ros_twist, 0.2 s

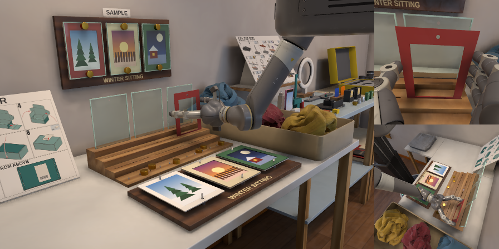R 635 -391 140, 96 -27 -5, -27 -96 0, 136, tips 0 -81 176, 30 79 178, 0 78 178, -30 78 178. Camera 16 666 401, 50 -83 -25, -86 -51 -3

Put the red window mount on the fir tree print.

twist: {linear: {x: 0.000, y: 0.000, z: 0.016}, angular: {x: 0.00, y: 0.00, z: 0.00}}
gripper: {position: 0.121}
thumb: {thumb_x: 0.000, thumb_y: 0.005, thumb_z: -0.001}
index: {index_x: 0.000, index_y: -0.007, index_z: 0.000}
middle: {middle_x: 0.000, middle_y: -0.009, middle_z: 0.001}
ring: {ring_x: 0.000, ring_y: -0.009, ring_z: 0.001}
